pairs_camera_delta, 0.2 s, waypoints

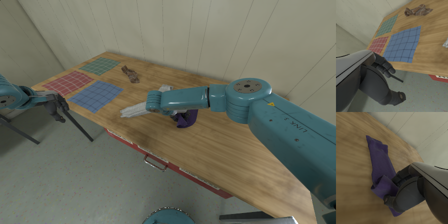R 58 38 625, 8 64 77, 90 -38 21, 15, tips 16 36 121, 21 64 123, 4 69 124. L -415 7 480, 0 67 74, 38 68 -62, 50, tips 15 -14 124, 21 -79 125, 4 -79 125. Base. Head -5 48. Camera 1314, 0 -67 -74

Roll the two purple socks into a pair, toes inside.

R: position x=-2 y=+1 z=+0 rotation rx=+0.0 ry=-0.1 rz=+0.0 grip=+17 thumb thumb_x=-1 thumb_y=-12 thumb_z=+4 index index_x=+0 index_y=+6 index_z=+2 middle middle_x=+0 middle_y=+1 middle_z=+1 | L: position x=+0 y=+0 z=+0 rotation rx=+0.1 ry=-0.4 rz=-0.1 grip=-1 thumb thumb_x=+0 thumb_y=+0 thumb_z=+0 index index_x=+0 index_y=+0 index_z=+0 middle middle_x=+0 middle_y=+0 middle_z=+0 | base forward=+0 left=+1 turn_left=+0.0 | head pan=+0.2 tilt=+0.0
